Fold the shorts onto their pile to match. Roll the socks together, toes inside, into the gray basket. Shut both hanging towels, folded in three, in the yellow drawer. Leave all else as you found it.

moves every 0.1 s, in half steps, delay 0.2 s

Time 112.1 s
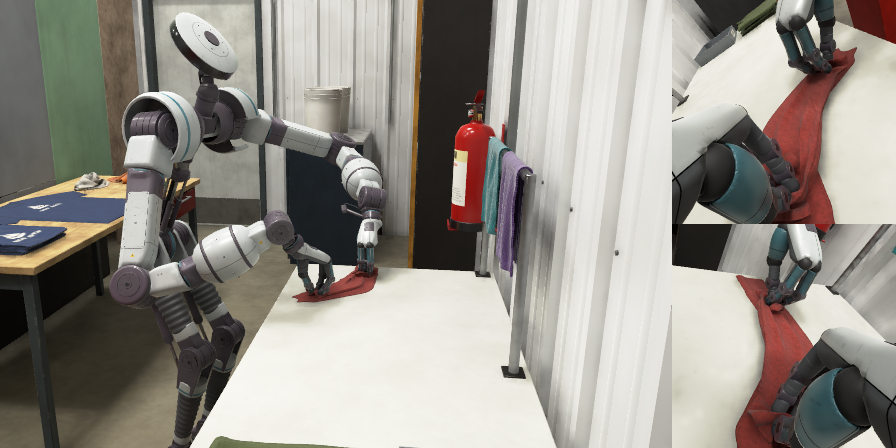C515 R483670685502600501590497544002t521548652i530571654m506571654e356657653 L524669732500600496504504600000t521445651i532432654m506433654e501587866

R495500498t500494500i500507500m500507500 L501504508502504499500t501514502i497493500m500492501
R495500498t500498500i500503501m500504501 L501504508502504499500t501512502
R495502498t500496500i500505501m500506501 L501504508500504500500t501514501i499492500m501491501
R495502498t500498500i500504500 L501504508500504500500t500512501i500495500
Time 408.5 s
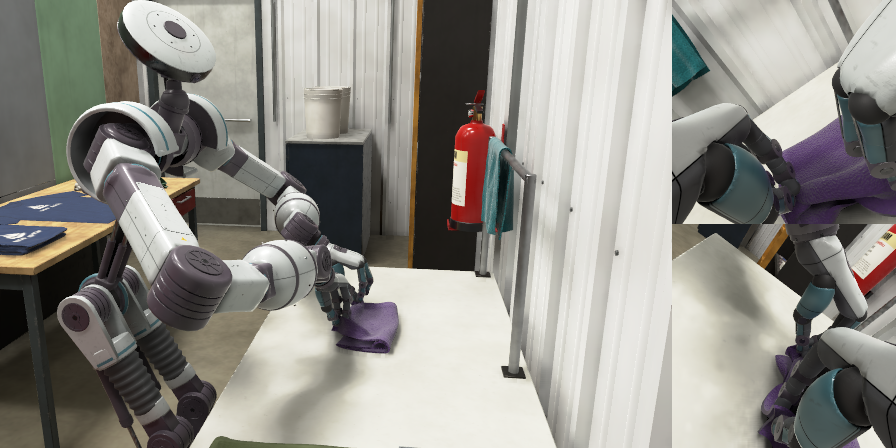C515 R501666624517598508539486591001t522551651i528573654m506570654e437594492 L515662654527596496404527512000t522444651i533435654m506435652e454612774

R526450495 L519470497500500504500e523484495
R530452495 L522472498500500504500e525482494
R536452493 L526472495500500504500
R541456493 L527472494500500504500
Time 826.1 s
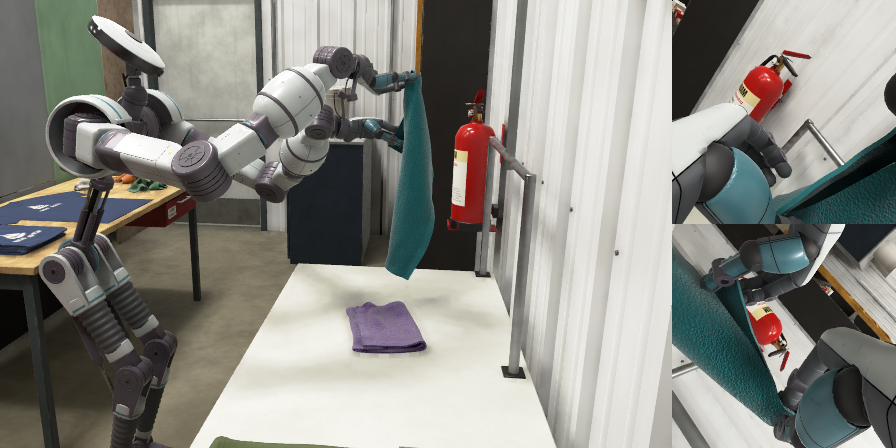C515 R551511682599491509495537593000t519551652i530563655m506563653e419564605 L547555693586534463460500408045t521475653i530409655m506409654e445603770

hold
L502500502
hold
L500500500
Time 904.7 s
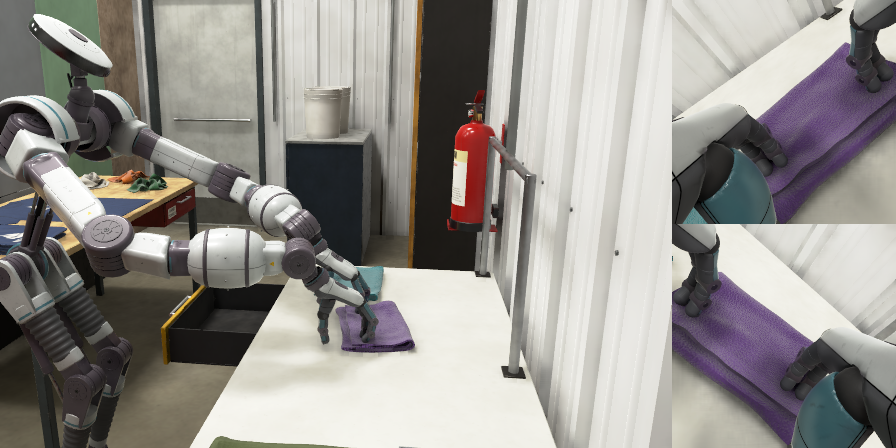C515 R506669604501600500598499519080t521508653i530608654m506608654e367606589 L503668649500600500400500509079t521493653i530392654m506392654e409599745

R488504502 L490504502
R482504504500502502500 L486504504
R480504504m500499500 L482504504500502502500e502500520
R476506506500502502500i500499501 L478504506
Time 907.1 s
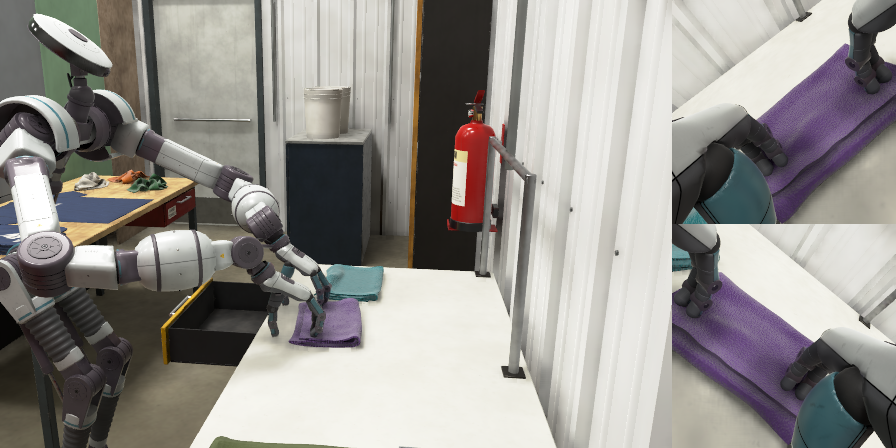C515 R472669612502600500600498507080t521508653i530609655m506608654e338611569 L475668657501600499402501520080t521493653i530392655m506392654e408606772

hold
R500506500i500498500 Lm499501501
Rm500498500 Li499501500
hold
R496504502500502504500m500498499 L496504502500500502500
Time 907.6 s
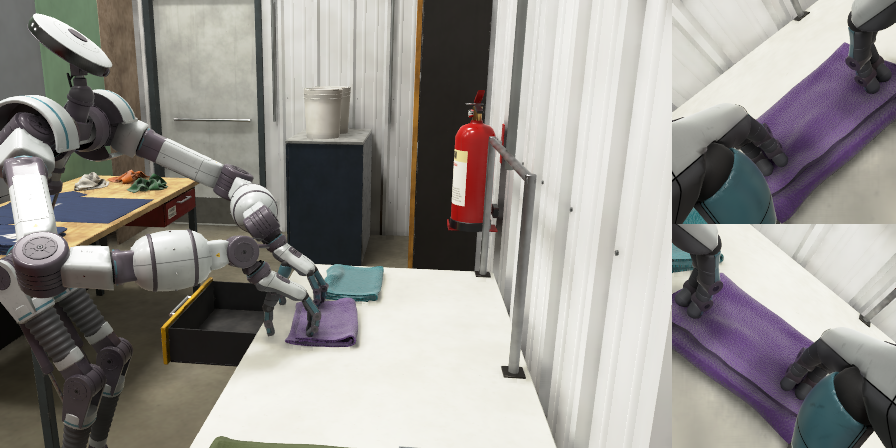C515 R470669613502600500600498507081t521508653i530609655m506609655e336611568 L473668658501600500402501521080t521493653i530392655m506392654e408605774

R490504504 L492504504
R484504506 L486504508500502502500
R480506508i501498499 L482504508m500500499
R476504510e486494490 L478504510
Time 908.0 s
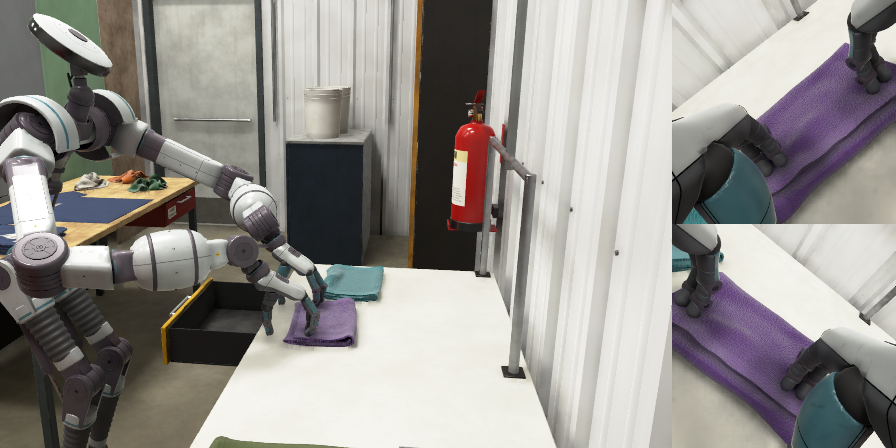C515 R469669614501600500600499506080t521508653i530608655m506608654e336611568 L472668659501600500402501521080t521493653i529392655m505392655e407605774

R474504509500502502500e484494488 L476504510
R472504509 L476504512
R470506513m500499501 L474504511500502502500
R470504513i500499501 L472502513i501501500
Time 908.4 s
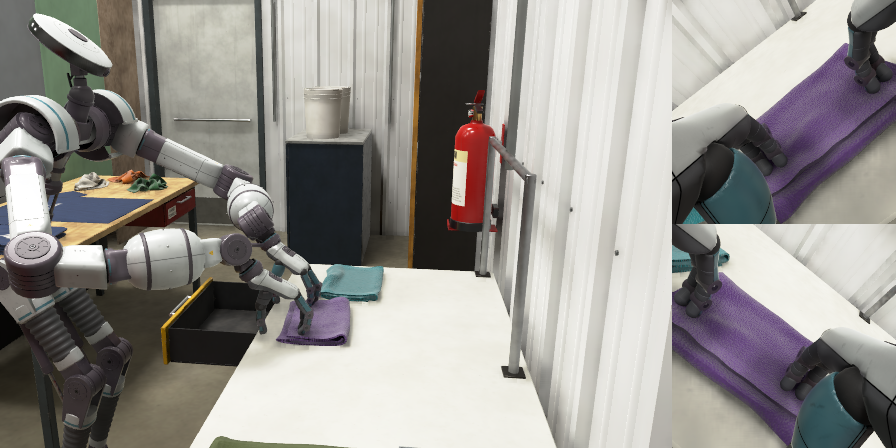C515 R464669615501600499600499505080t521508653i530607654m506608654e333610566 L468668660501600500402501522080t521493653i529392655m505391654e407606778

R468506513502502502500 L470502513500502502500
R466506513m500499500 L470502513e496500520
R464506515500502502500 L468504513e498500520
R464504513 L468504513502502502500
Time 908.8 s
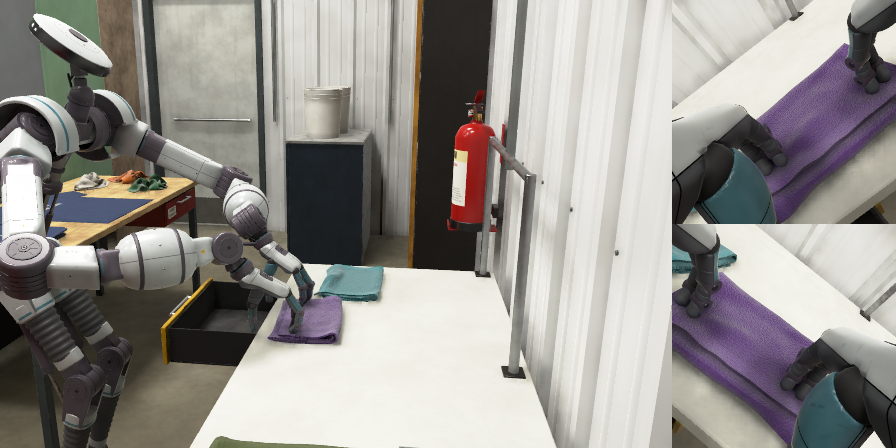C515 R458669618501600500600499504080t521508653i530608655m506608655e329610564 L462668663501600499403501523080t521493653i530392655m506391654e405608782

R464506515 L468506513m501502501
R464504515502502504500 L468502513500502502500
R464506515 L466504513500502502500
R466504513500502502500m501499500 L470504513
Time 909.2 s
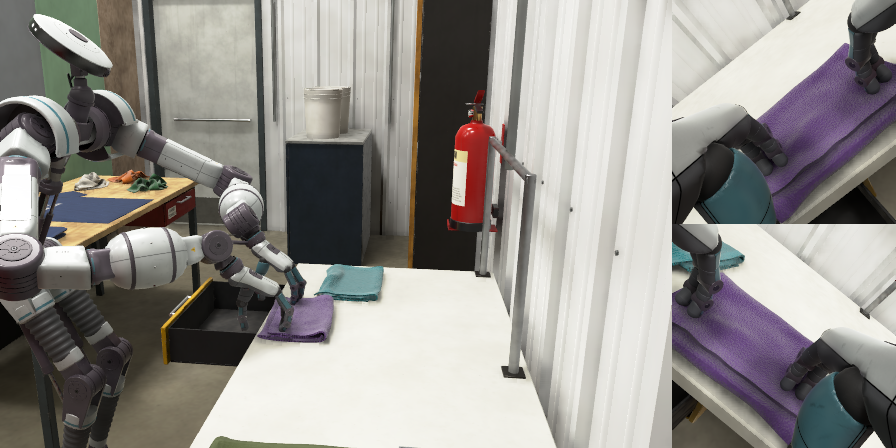C515 R451669621502600499600498503080t521508653i530608655m506608654e324610562 L456668665501600500403501524080t521493653i530392654m506392655e405608786

R468506511 L470504511502502502500i499500500
R470506511 L472502511m499501500
R470506511500502504500m500499500 L474502511500502504500e496498516
R472504511 L476504512
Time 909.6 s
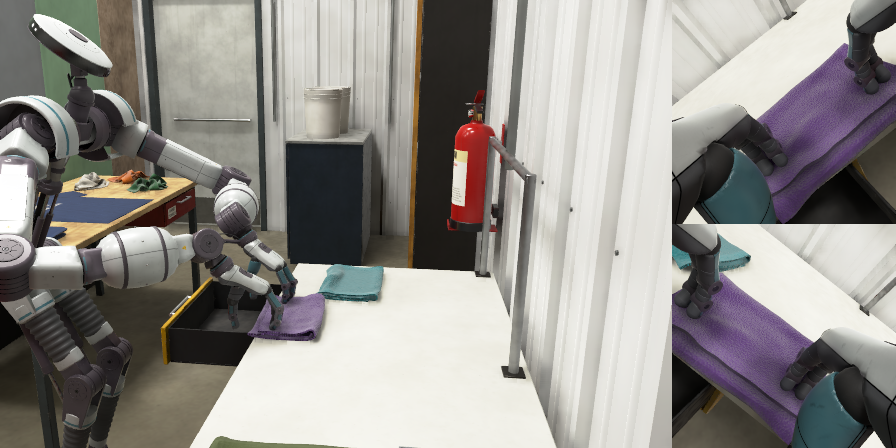C515 R444669623502600500600498502080t521508653i530608655m506608654e320610560 L449668668501600500403501526080t521493653i530392654m506392655e403610790

R474504511 L480504510500502502500
R478506510 L480504508
R480506508 L482502506
R484506506502500498500 L486504506500500498500
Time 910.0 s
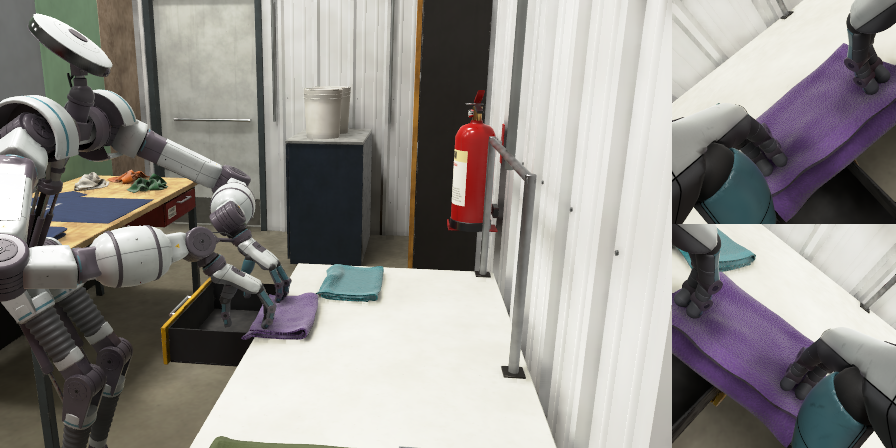C515 R439669625501600499600499501080t521508653i530608655m506609654e317610559 L445668670501600499404501527080t521493653i529392654m506392655e402610793

R490504504502502492500e484496494 L492502504498500492500m500501499
R494504502500502486500 L496502502496500486500i500501500
R496504502500500482500m499499500 L496500500494498482500i501501501
R494508502500500478500 L496504500494498478500e490514510
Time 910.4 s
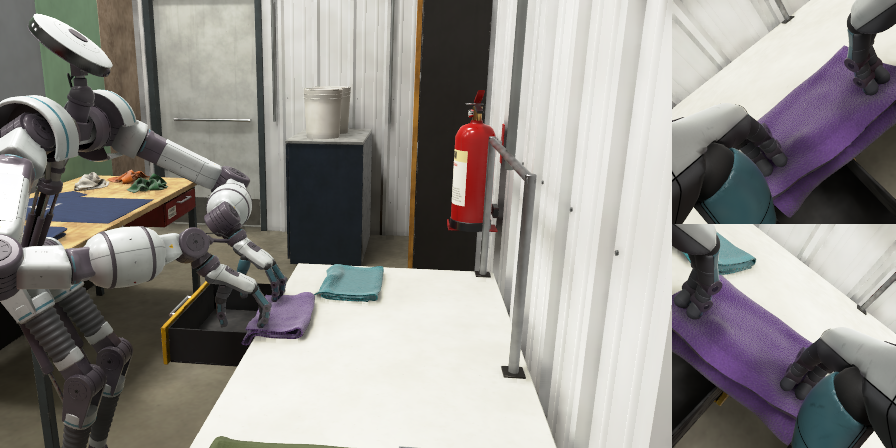C515 R437669626506600500600494500080t521508653i530608655m506608654e314609558 L442668671505600499404505527080t521493653i529392654m506392654e401611795

R496510502501502474500 L496510500494498476500
R496514502501502472500 L496514500493498474500i500500499m500499500
R498516502499502470500i500500499 L496516500493498470500
R498516502499502468500 L498516500493498468500e478528506
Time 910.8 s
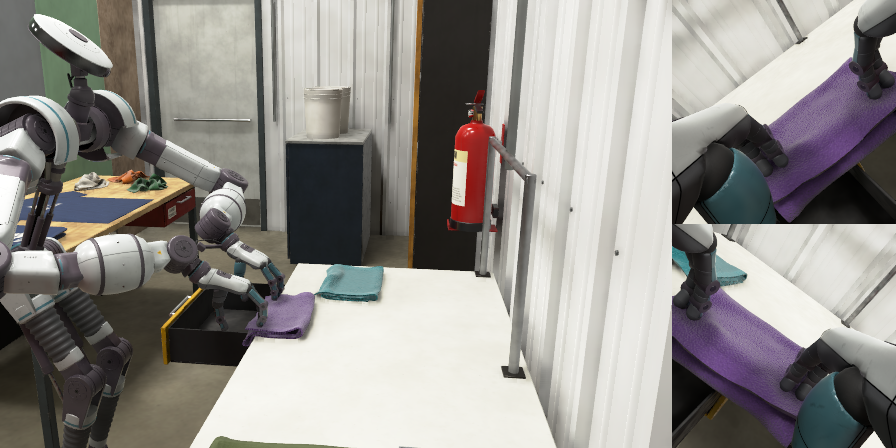C515 R436671626521598500598479499079t521508653i530607655m505608654e307611557 L442669671520598495406521525079t521493653i530392655m506393654e399614797

R498518504499500466500m501500501 L498518500493498468500m500500501e478528504
R500516502499500466500i500501500 L500518500493498468500e478530502
R500518502499502466500m501501500 L498522500493498468500e476534498
R502516502501502466500i500501501m500501500 L500518498493498468500e478532496
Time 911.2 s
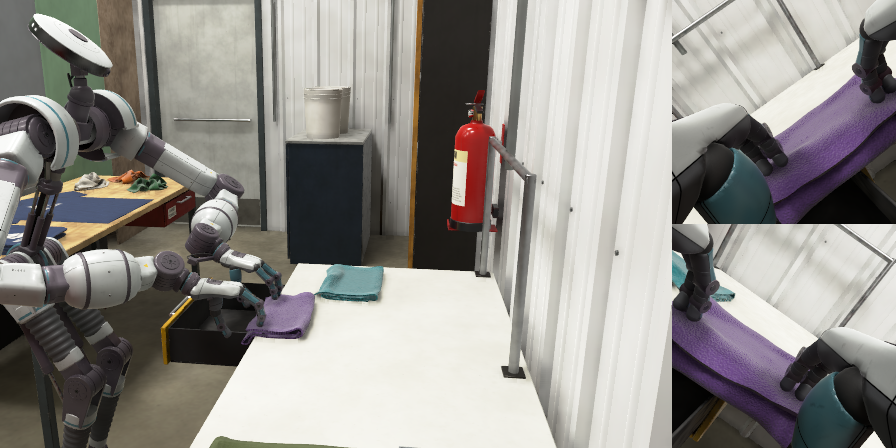C515 R437673626542591499591458498079t521508653i530607654m506607655e297618560 L443671671541591490412542522080t521493653i530392654m506392654e394619798

R502516502499502468500 L502516498493498470500e480528494
R502516502499502470500 L502514498493498472500e482526492
R504514502499502472500e451570567 L502514498494498476500e484522492
R504514502498502476500e457564567 L502512498496498478500e486520490
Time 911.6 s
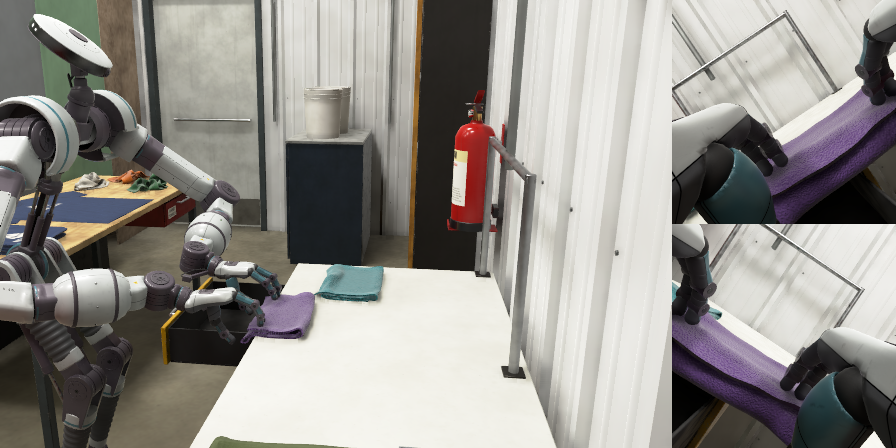C515 R438676627560580498580439497080t521508653i530608655m506608655e286630569 L444674670559579486423561518080t521493653i530392654m506392655e390625798

R504510500498502480500e461560569 L504512500496498480500e488516490
R500510500500500486500e469546557 L500510500496500486500
L502504500
Rm500500499
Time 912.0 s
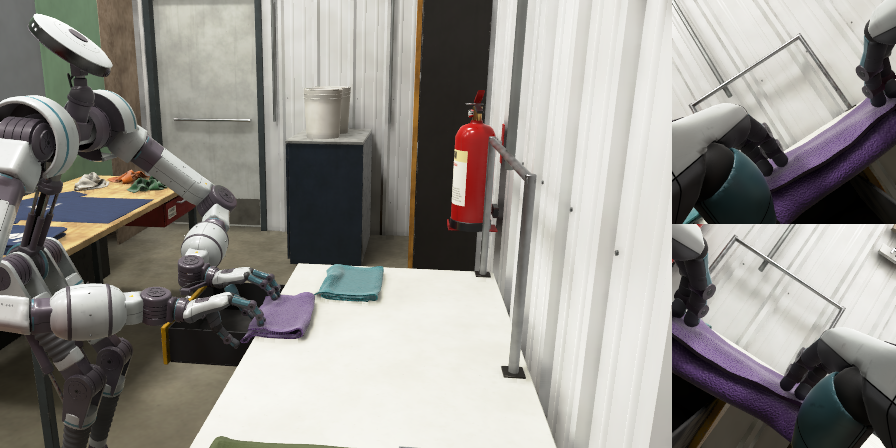C515 R439678627572569496569428497080t521508653i530608655m506608655e278643582 L445676670570569484432572515080t521493653i530392654m506392655e387629796

hold
hold
hold
hold
hold
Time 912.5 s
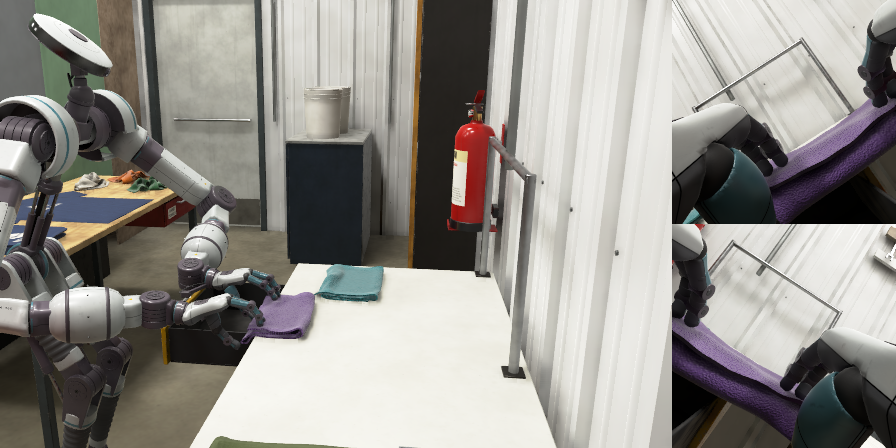C515 R439678627573568497568427497080t521508653i530608655m506609654e275645585 L445676670571568483433573515080t521493653i530392654m506392655e387630796

hold
R506500500500500498500t500499500i500501500m500501500 L504502498500500498500
R510500500t500498500i500502500m500502500 L508502498t500501500i500499500m500499499
R512502500498500496500t500495500i500504499m500504500 L510502496500500496500t500504500i500495500m500495499
R512500498t500498500i500501500m500501501 L512500496t500501500i500499500m500499500
R512502500500500496500t500496500i500504500m500504500 L510502496498500496500t501503500i500497500m500497500
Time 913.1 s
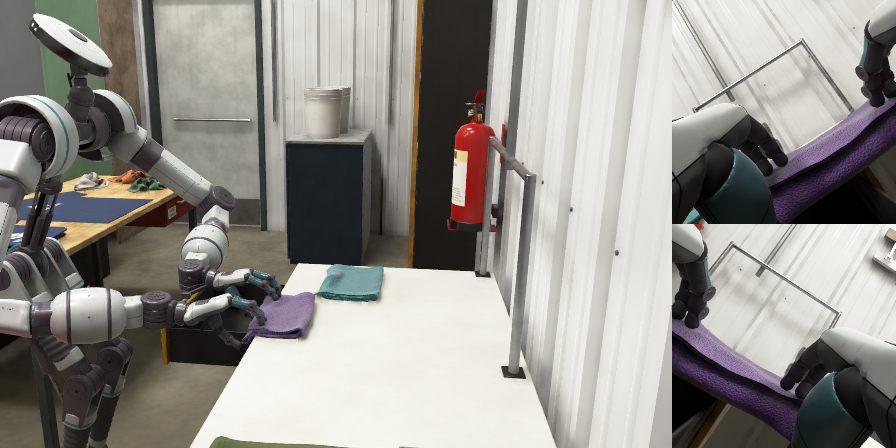C515 R440678627574567497567426497083t521507653i530610655m506610654e276647586 L446676669572568484434574515081t521493653i530392654m506391654e387630795

R512500500500500496500t500499500i500501500m500501500 L510500496t501501500i500499500m500499500
R510502500500500496500t500496500i500504500m500504500 L508502496498500496500t500504500i500495500m500495500
R512498498t500496500i500504500m500504500 L512500498t500506500i499494500m500494500
R518500498t500496500 L516502498t500505500
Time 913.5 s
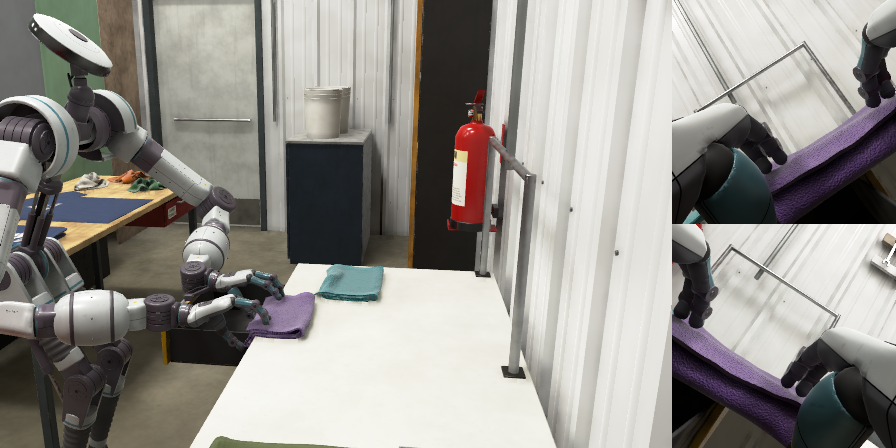C515 R443678627576565496565424497090t521503653i530613655m506613654e277649590 L448676669573566483436575514087t522496653i530388654m505388654e387630794

R524498496 L524498496i500498500e510492492
R526498497 L526498497e512490492
R524496496500500498500t500501500 L526498497t500499500i500501500m500501500
R518498498m500499500 L518498498
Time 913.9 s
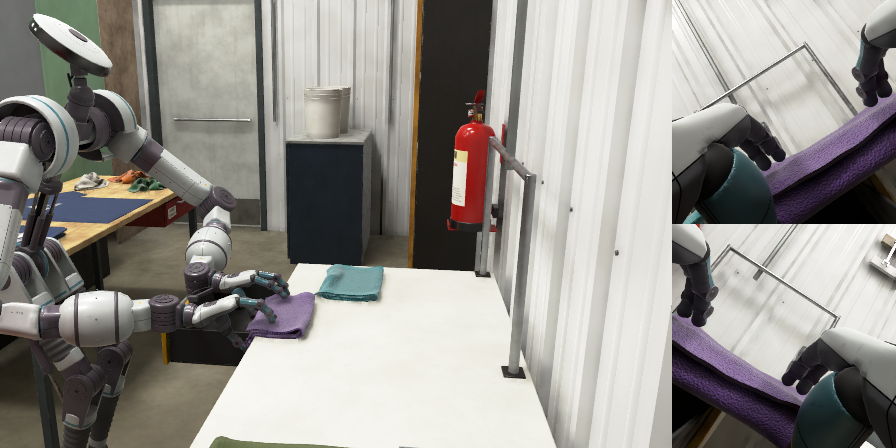C515 R446678626576564496564424497098t521499653i530617655m506617654e279651592 L452676668574565483437576514098t521501653i530383654m505383654e388630793

R512496498t500502500i500499500m500498500 L512496500500500498500t500497500i500502500m500502500
R506494498t500502500m500499500 L504494502
R500496500t501509501i500494501m500497500 L500496500t500492501i500506501m500503501
R498494500t500503500i500498500m500497500 L498496500t500497500i500504500m500503500
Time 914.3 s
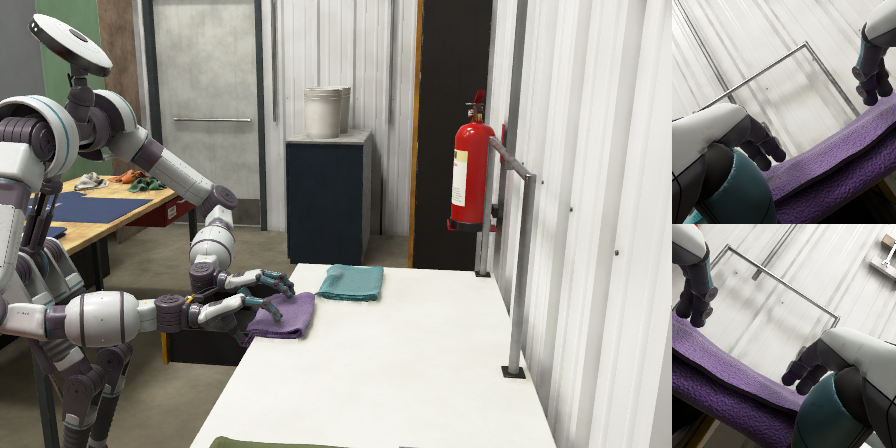C515 R450677626577564496564423497095t521500653i530616655m506616654e283652592 L455675668575564483437577514094t521499653i530384654m505384654e389629792

R498494500t500504500i500497500m500495500 L498496500t500496500i500502500m500501500
R496496500t500502499i500498499m500495500 L498494502t500487500i500508500m500505500
R496496500t500503500i500497500m500495500 L498494502t500499500i500502500m500503500
R496496500t500504500i500496500m500495500 L498496500t500499500i500504500m500505500
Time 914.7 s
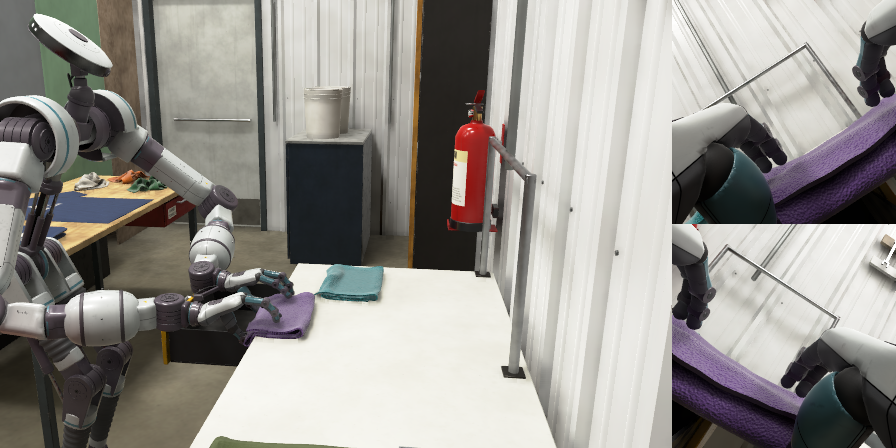C515 R450676626577564497564423497086t521506653i530612655m506611654e283651592 L455675668575564483438577514085t522494653i530389655m505387654e389629792

R498496500t500505500i500495500m500495500 L496496500t500500499i500503500m500505500
R498496500m500496500 L498496500t500497500i500504500m500505500
R498494500t500504500i500495500m500495500 L498494502t500496500i500504500m500505500
R498494500t500504500i500495500m500496500 L498494500t500496500i500504500m500505500
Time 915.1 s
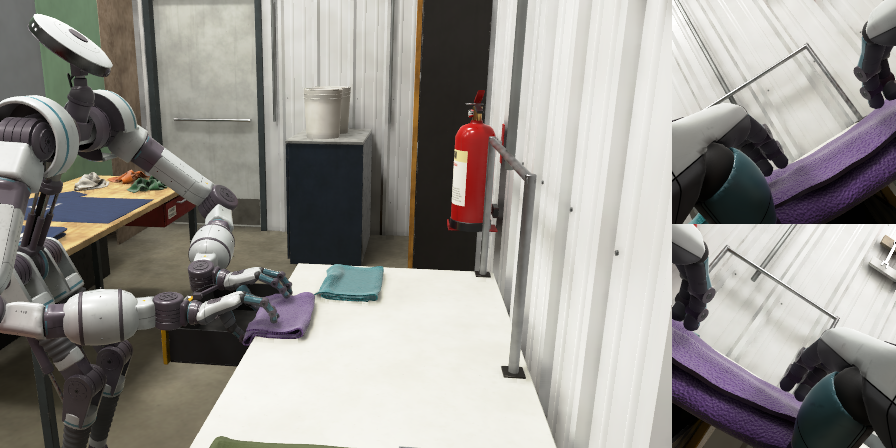C515 R449675626577564496564423497075t522511653i530607655m506605654e282650591 L454673668575564483438577514074t522489653i530395655m506393655e389629793

R498496502t500504500i500495500m500495500 L498496500t500495500m500502500
R498496502t500504500i500495500m500496500 L498496500t501484499i500509499m500505499
R498494500t500504500i500495500m500496500e502492488 L498496502t500499500i500502500m500503500
R498494500t500504500i500495500m500496500 L498494502t499500500i500503500m500505500
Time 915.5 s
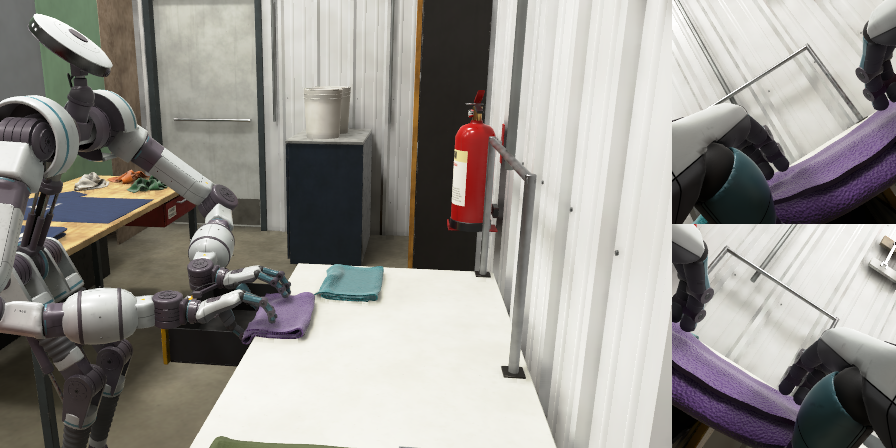C515 R449674626577564496564423497065t522515653i530601655m506600654e282650590 L454673668575564483438577514064t522484653i530400655m506398654e389628793

R498494500t500504500i500495500m500496500 L496494500t499500500i500503500m500504500
R498496500t500504500i500496500m500496500 Li500505500m500505500e506494498
R498496498t500504500i500495500m500496500 L498496500t500496500i500505500m500505500
R496496500t500504500i500496500m500496500 L498494500t500496500i500504500m500505500
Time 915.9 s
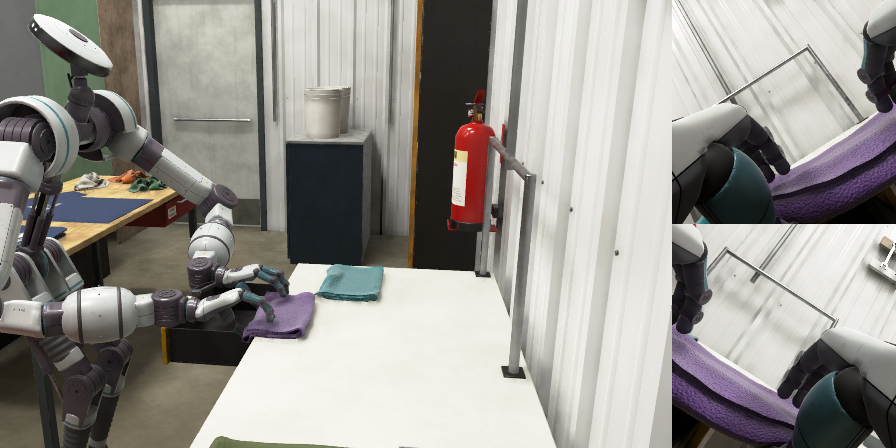C515 R448673626577564497564423497055t522520653i530595655m506595654e282649588 L453671668575564483438577514054t521479653i530405654m506404654e389628794

R496494500t500504500i500495500m500495500 L498494502i500504500m500505500
R496494500t500504500i500496500 L496494502t500496500i500504500m500505500
R496494500t500504500i500496500m500496500 L496496502t500496500i500504500m500504500
R496496500t500504500i500496500m500496500 L496496500t500496500i500504500m500504500
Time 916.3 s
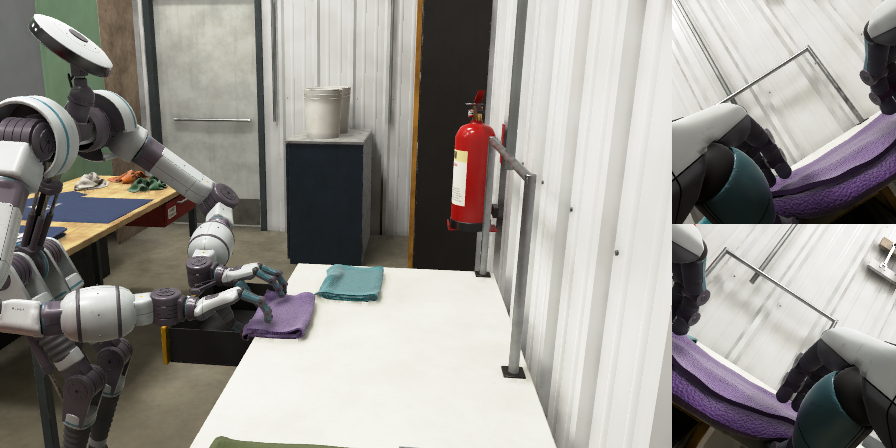C515 R447672626577564496564423497044t522524653i530589655m506589654e282648587 L453670668575564483438577514044t522475653i530411654m506410654e390627794

R496496500t500504500i500496500m500495500 L496496500t500496500i500504500m500504500
R496498500t500504500i500496500 L496496500t500496500i500504500m500504500
R496498500t499505500i500496500m500496500 L496498502t500496500i500505500m500504500
R496502500t499505500i500496500m500496500 L496502502t500496500m500504500
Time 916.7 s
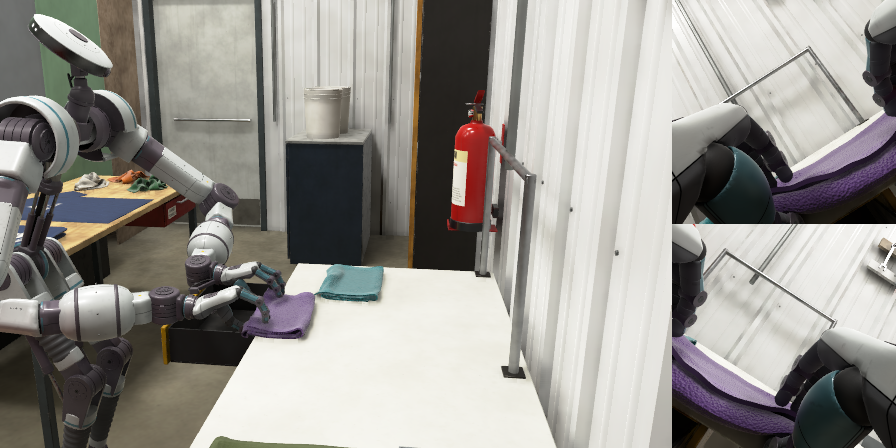C515 R447671626577564496564423497035t522529653i530584655m506584654e281647587 L452670668575564483438577514034t522471653i529416655m506416654e390627795

R496504500t500505500i500496500m500495500 L496504502t499496500i500504500m500504500
R496506502t500505500i500496500 L496506500t499496500i500504500m500505500
R496504502t500505500i500495500m500496500 L496504500t500495500i500505500m500505500
R496506500t500505500m500496500 L496506500t500495500i500504500m500505500
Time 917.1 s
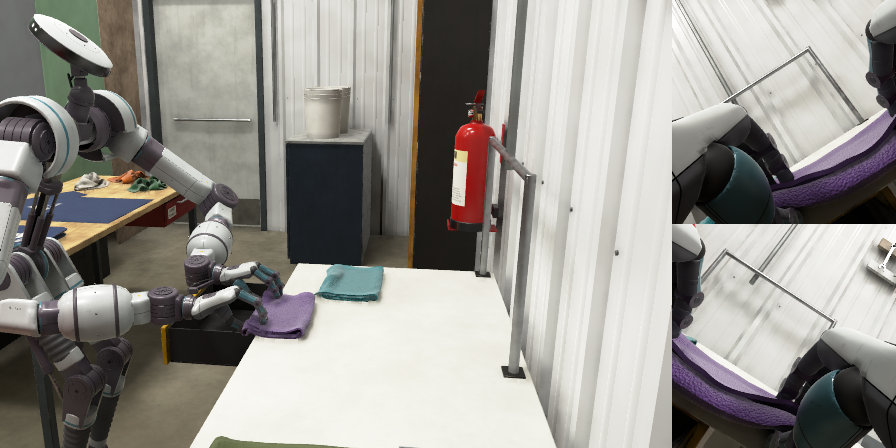C515 R446671626577564496564423497024t521535653i530579655m506578654e280647587 L451670669575564483438577514024t522466653i529421655m506421654e389628795

R496506500t500505500i500495500m500495500 L496504500t500495500i500504500m500505500
R496506500t500505500m500496500 L496506502t500495500i500504500m500504500
R496504500t500503499i500497499m500499499 L496504502t500495500
R496504500t501515495i500489496m500494497 L496504502t500494499i500504499m500503499
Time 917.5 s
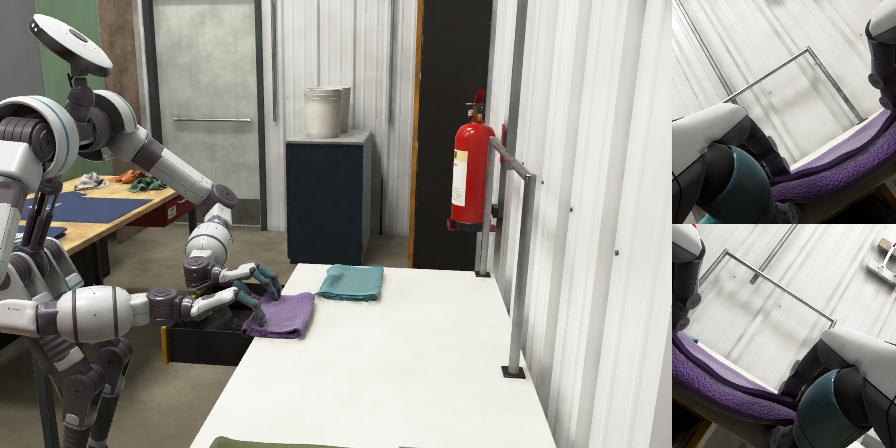C515 R445672626577564497564423497015t522540654i530575655m506574655e279648588 L451671669575564483438577514015t522461654i529426655m506426655e389628795

Rt502525491i499482493m500490496 L498502500t501482495i500512496m500508497
Rt502524492 Lt502475491i500517494m501511496
Rt502521493 Lt502480493i500514495m501509496
Rt502520493i500485495m500492497 Lt501485495i500512496m500507497
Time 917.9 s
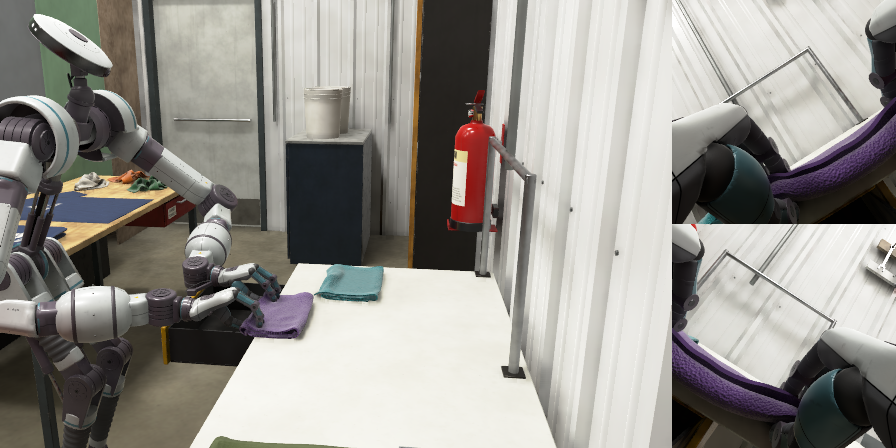C515 R445672626577564497563423497008t521545652i529572654m506572654e278648588 L450671669575564483438577514008t521457653i530428655m506427655e388629795

Rt503524491i500481493m500491496 Lt502481494i499514495m500508497
Rt504530487i500478491m501489495 Lt503471488i499521492m500512495
Ri500477491 Lt504468486i499523490m501513494
Rt504530487 Lt504468486
hold
Rm500488495
Rt504531487 Lm500513494
Li498523490
R500500500i499477490 L498500498500500504500
R498494500500502504500m501488495 L496492500t504468486
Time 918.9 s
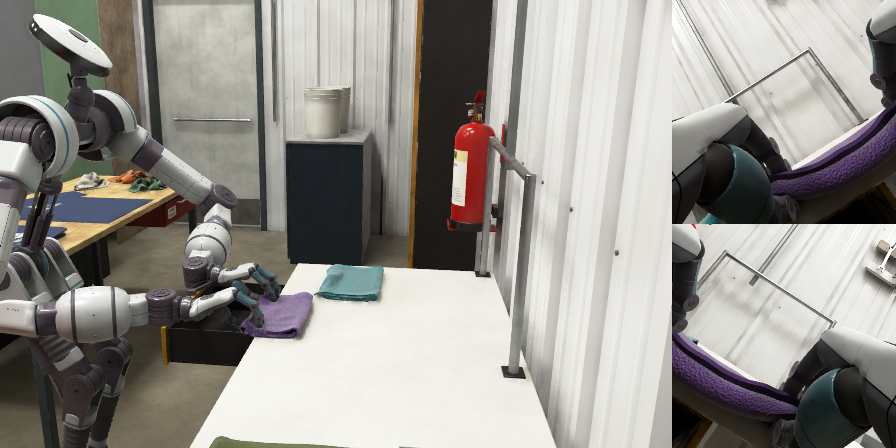C515 R444672626577563496563423497006t522545652i530572655m506572654e278649588 L450671669575564483438577514005t522455653i531429655m506429655e388629795

R496486500500502506500 L496486500502500504500e506488504
R496482500500500506500 L496484502502500504500e508486504
R496478500500498506500 L496480502502500506500
R494480500500500506500 L494478502502500506500
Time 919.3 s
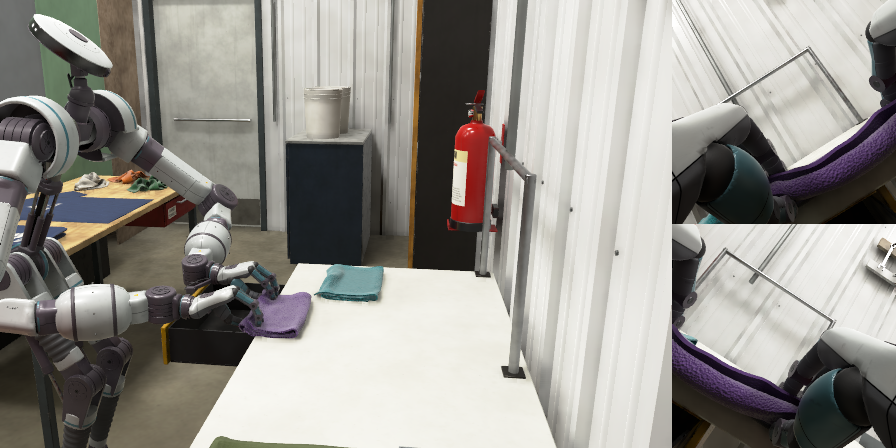C515 R444671626576565496565424497005t522546652i531572655m506571654e279646586 L449670669574565483437576514004t520455653i527429654m505430654e389628795

R494474500500500506500 L496474502502500506500
R492474500502500506500 L494474502500500506500
R492472500502500506500 L492474502500498506500
R490474502500500508500e515460460 L490474500502498508500e510488502
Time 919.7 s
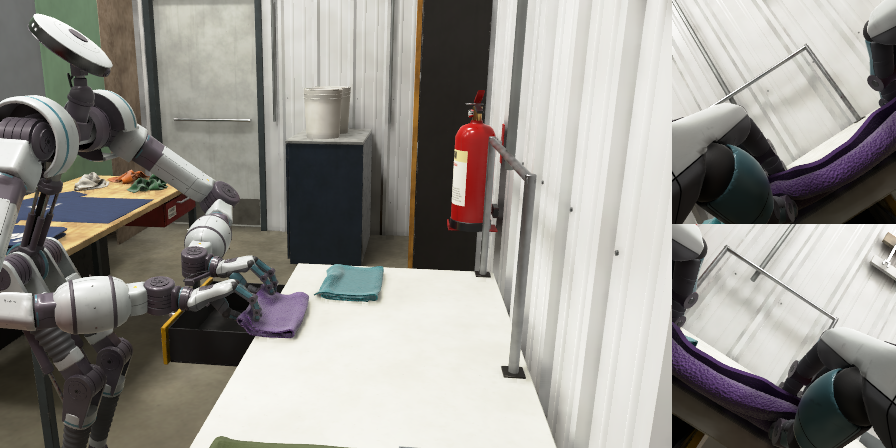C515 R443667626574568496568426497005t522546652i532572655m506571654e281641579 L448665669572568484434573515004t520455653i527429654m505430654e390626797

R490472502500500508500e517456458 L490472500502500508500e512484504
R488470502500500510500e517454458 L490468502502500508500e512482506
R486468506500500512500 L486466506502500510500
R484460508500500512500 L484460508504500512500
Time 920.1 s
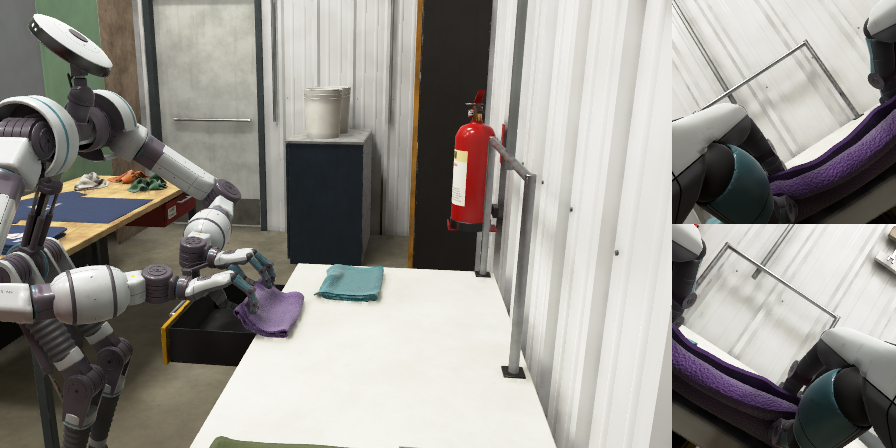C515 R441661626570571496571430496005t522546652i532572655m506571654e284633571 L446660669568571484430570516004t520455653i527429654m505430654e392623798

R482458510500500512500 L482460512504500512500
R480458514502500512500 L482460514504500512500e510480514
R482462516502500514500 L484462518502500514500e510478516
R486466518500500514500 L486464518502500514500e510478516
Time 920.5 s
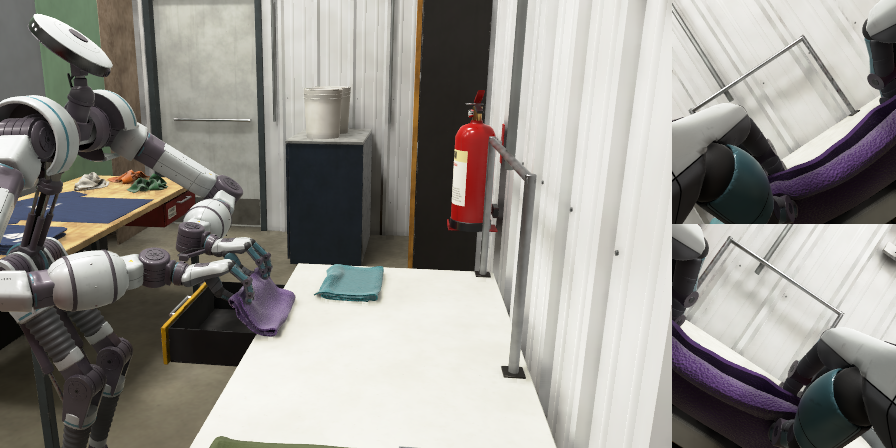C515 R437654628565576496576435496005t522545653i532571655m506570654e287625564 L443653671563577486425564517004t520455653i527429654m505430654e393620800

R492476518500500512500m501489495 L490478520504500512500e506482516
R498488522500500510500 L498488522504498510500e502486518
R503494528502500510500 L503494530502498508500e497486526
R505498540500498510500 L505498538502500508500e493484538
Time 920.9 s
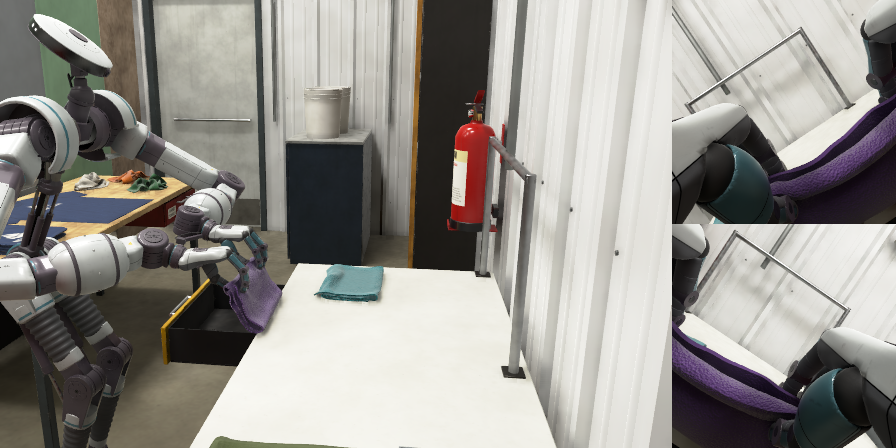C515 R434648631558582497581442496005t523545653i532571654m506570654e291618560 L439646675556582487420557518004t520455653i527430654m505431654e395616803

R509500552500498508500t503532486 L507502552502500508500e489480552
R511500562500500508500 L511500564502500508500t505467486e485476562
R511502570500502508500 L511500572502500508500e479474570
R510502574500500508500 L512502576502500508500e474472573
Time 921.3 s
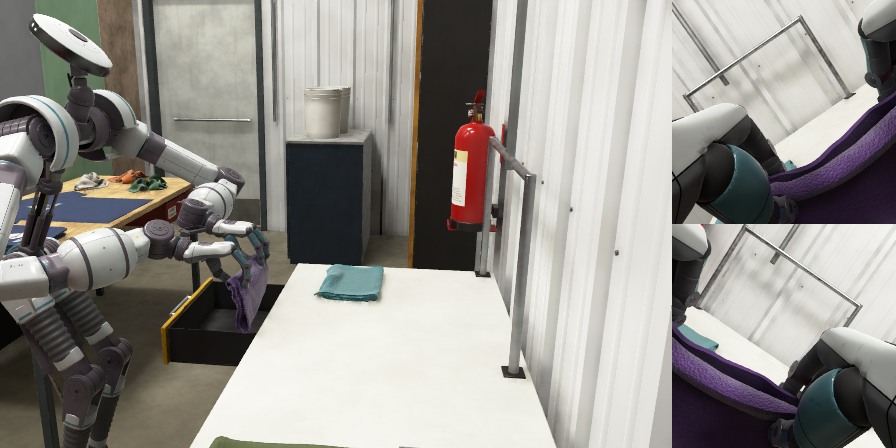C515 R435647639553585497585447496005t523545653i532571654m507570654e298621563 L440646682551585488417553519004t520455653i527430654m505431654e394613810

R512502576500500506500i497477491 L512504576500500506500i502523490m502511495e472468573
R510504576500500506500 L510504576500500506500e471468571
R511504572500500506500 L510504574502500506500e471470567
R511504566t505533486 L511504568502500506500e471472559
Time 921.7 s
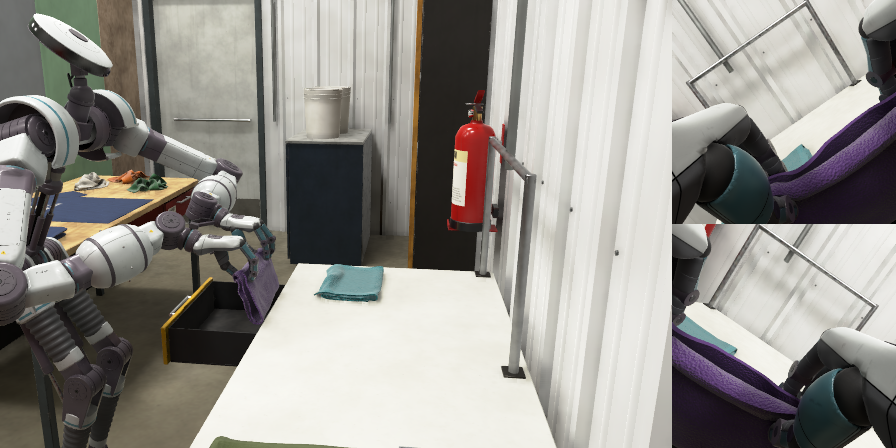C515 R437648654548587497587452496005t522545653i530571654m507569654e308631572 L443646697547587489415549519004t521455653i527430654m505431654e389607825

R509506556500500504500m500490496 L509504558e473474549
R509504546500500504500 L509504550500498504500
R507506536t505534486 L507506538502498504500
R505508526500500504500 L505508528
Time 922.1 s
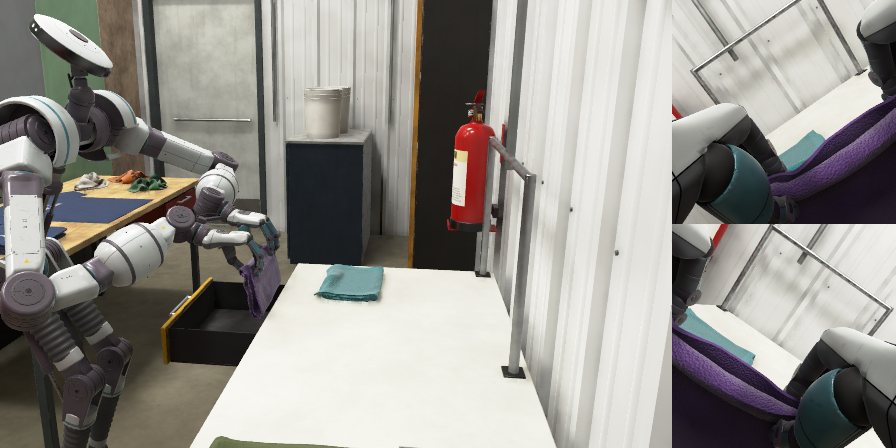C515 R439649668546589497589454496005t521544653i526570654m506569653e317639583 L445647711544589490413546520004t521455653i527430654m506431654e383602837

R504510514i503477491e512506512 L504510518502500502500
R504514510i503477490m501490495e506504508 L504514514500500502500
R504522508502502502500e500506508 L506522510500500502500
R504526508t503535485 L504526508500500502500i502523491
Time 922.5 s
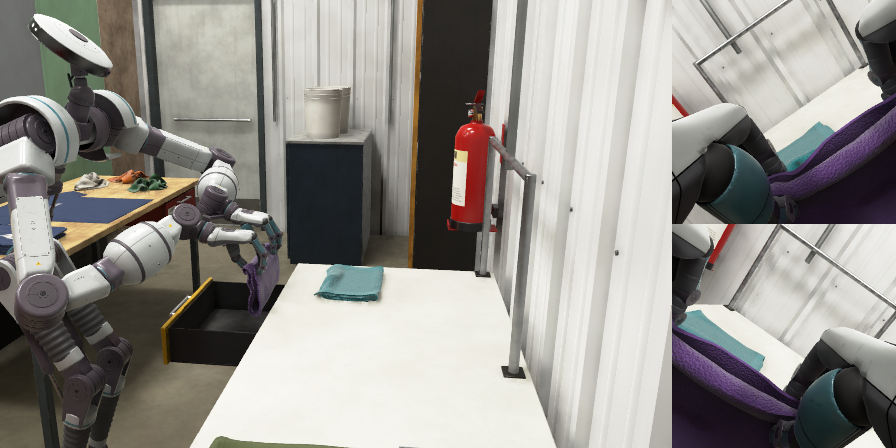C515 R440650674544590497590456496005t521544653i528570655m506568654e321642588 L446648717543590490412544520004t521456653i527430654m507431654e380600842

R504528506500500502500 L504528508
R504530506 L504528506m500511495
R504528504 L506528504m500511495
R504530502 L504530504500500502500e498506498
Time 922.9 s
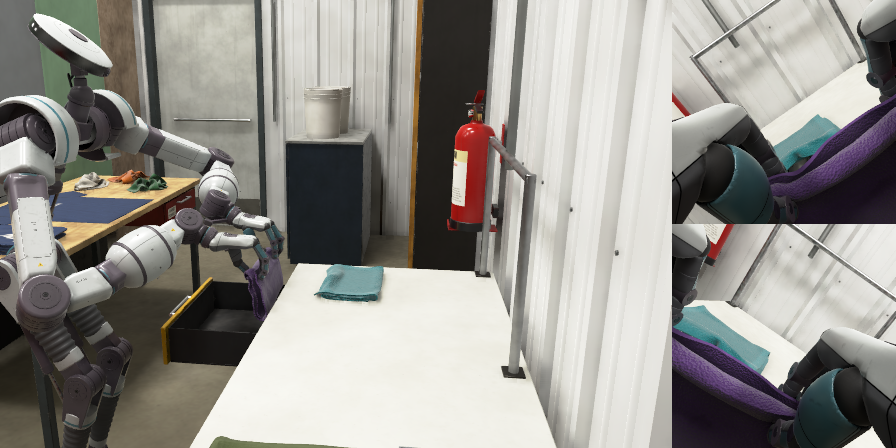C515 R441655675543590498590457495005t523544653i531569655m507568654e321644590 L446653719542590490412543520004t520456653i526431654m507431654e378601843

R504530502 L502530504e500504498
R504528502 L504526502m501511495
R502518500 L502520500
hold
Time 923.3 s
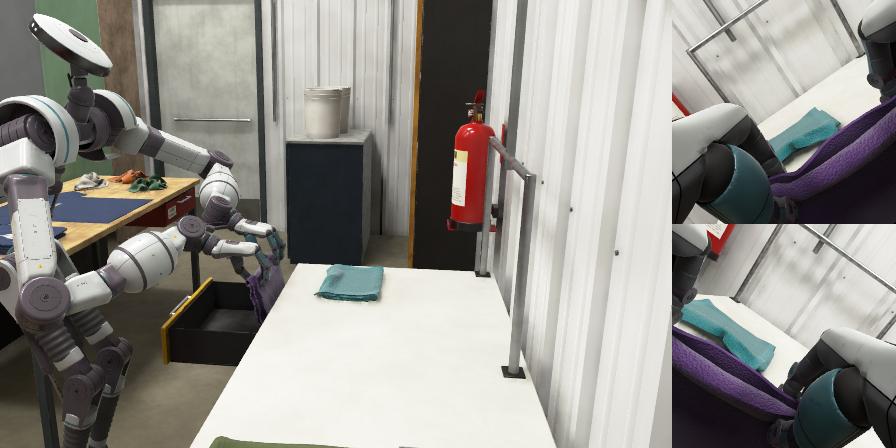C515 R442661676543590498590457496005t523544653i531569655m507568654e320645592 L447659720541591490412542520004t520456653i526431654m506432654e377602843

Lt505465485
Li503523490
L500500502
hold
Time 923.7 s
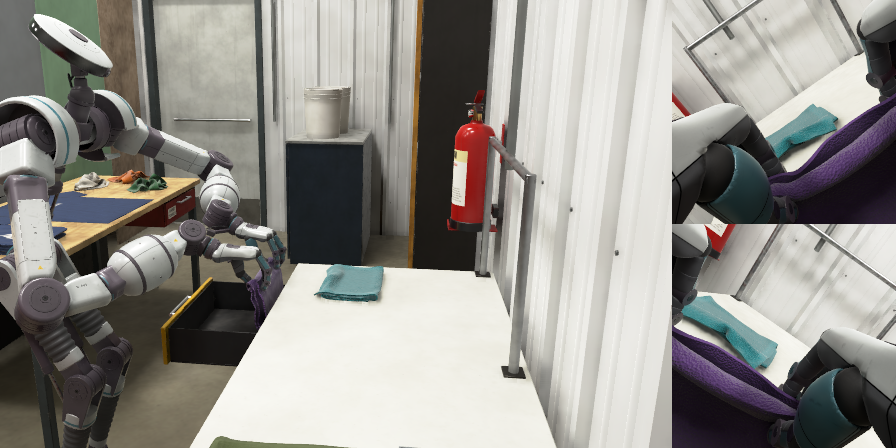C515 R442663676543590498590457496005t523544653i531569655m507568654e319646592 L448662719541591490412542520004t520456653i526431654m506432654e377603843

hold
hold
hold
hold
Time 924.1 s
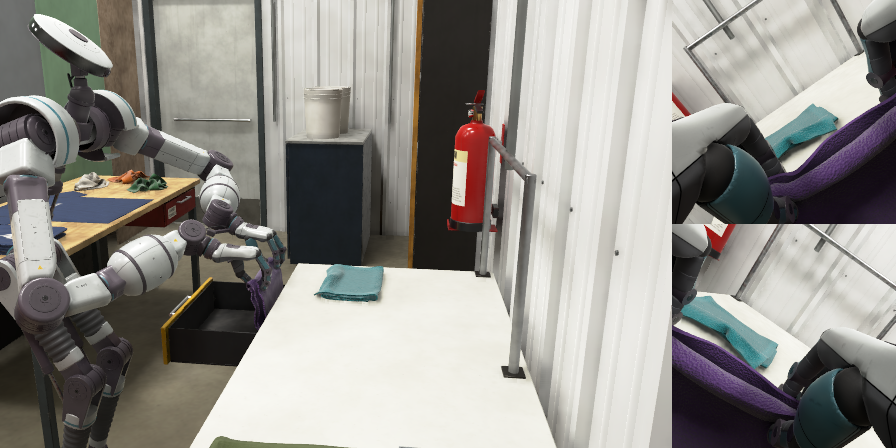C515 R442663676543590498590457496005t523544653i531569655m507568654e319646592 L448662720541591490412542520004t520456653i525431654m506432654e377603843

hold
hold
hold
L500500500
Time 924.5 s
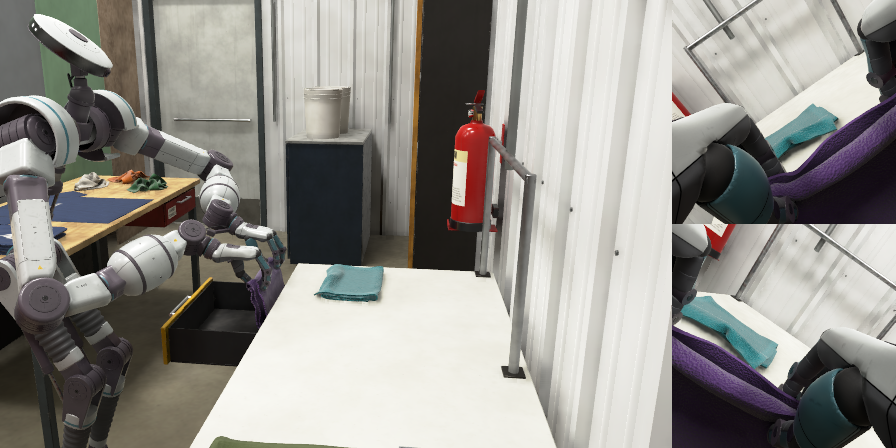C515 R442663676543590498590457496005t523544653i531569655m507568654e319646592 L448662720541591490412542520004t520456653i525431654m506432654e377603843

hold
hold
hold
hold
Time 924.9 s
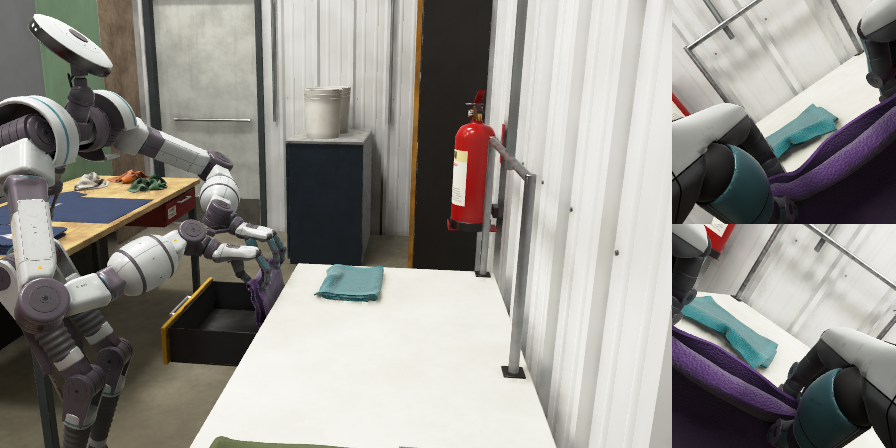C515 R442663676543590498590457496005t523544653i531569655m507568654e319646592 L448662720541591490412542520004t520456653i525431654m506432654e377603843

hold
hold
hold
hold
